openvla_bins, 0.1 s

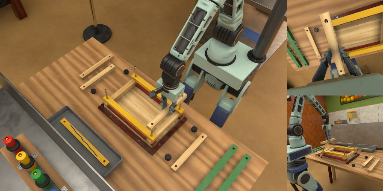R 104 59 1129, 1 58 81, -72 -56 41, 27. Base. Camera 1154, -1 -58 -81

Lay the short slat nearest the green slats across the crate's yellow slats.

128 129 129 128 128 128 0 128 128 128
